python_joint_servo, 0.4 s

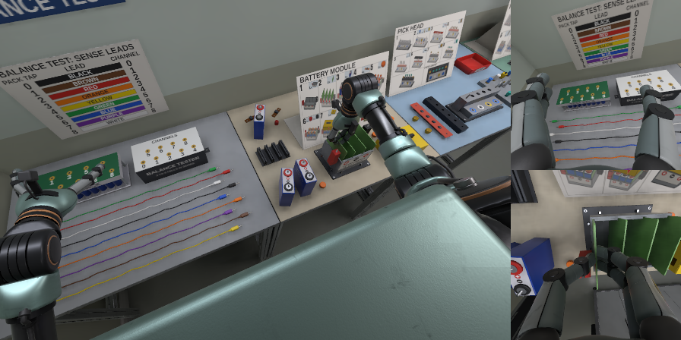R joints 15 38 80 33 -97 83, 475 -504 148, -1 -6 -100, 1 -100 6, 0, tips 0 -7 144, 12 6 146, -12 6 146. L joints -13 17 136 0 -55 92, 530 281 349, 93 4 -37, -5 -97 -25, 126, tips 0 75 145, 12 -74 147, -12 -74 147. Torso joints 935. Base. Camera 115 -28 801, 47 -20 -86, -39 -92 0
right.servo_j([0.258, 0.668, 1.400, 0.581, -1.694, 1.447])
right.gripper.move(0.000)
right.move_thumb(0.000, -0.007, 0.144)
right.move_index(0.012, 0.006, 0.146)
right.move_middle(-0.012, 0.006, 0.146)
left.servo_j([-0.224, 0.299, 2.367, 0.003, -0.954, 1.607])
left.gripper.move(0.126)
left.move_thumb(0.000, 0.075, 0.145)
left.move_index(0.012, -0.074, 0.147)
left.move_middle(-0.012, -0.074, 0.147)
torso.move(0.935)
base.move(0.000, 0.000, 0.000)

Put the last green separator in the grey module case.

right.servo_j([0.253, 0.641, 1.356, 0.552, -1.647, 1.428])
right.move_thumb(0.000, 0.022, 0.126)
right.move_index(0.012, -0.018, 0.133)
right.move_middle(-0.012, -0.019, 0.132)
